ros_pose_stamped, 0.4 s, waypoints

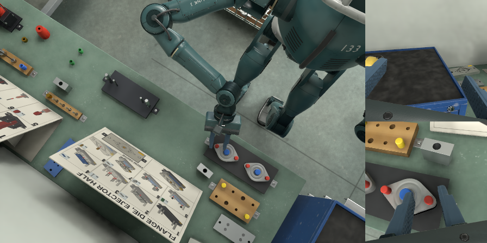R 463 -77 862, 58 29 -76, 43 -90 -1, 35. L 345 421 1117, 99 -13 -7, -15 -96 -25, 110. Base. Camera 620 -114 1902, -15 -10 -98, -55 84 0
right_pose: {position: {x: 0.4627, y: -0.0774, z: 0.8617}, orientation: {x: -0.916, y: -0.205, z: -0.336, w: 0.081}}
right_gripper: {position: 0.0349}
left_pose: {position: {x: 0.3448, y: 0.4207, z: 1.1165}, orientation: {x: -0.717, y: 0.142, z: -0.681, w: 0.042}}
left_gripper: {position: 0.1100}
base: {forward: 0.0000, left: 0.0000, turn_left: 0.000}

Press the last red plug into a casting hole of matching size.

right_pose: {position: {x: 0.4156, y: -0.0983, z: 0.9371}, orientation: {x: -0.907, y: -0.203, z: -0.360, w: 0.086}}
right_gripper: {position: 0.0749}
left_pose: {position: {x: 0.3446, y: 0.4207, z: 1.1164}, orientation: {x: -0.717, y: 0.142, z: -0.681, w: 0.042}}
base: {forward: 0.0000, left: -0.0001, turn_left: 0.000}
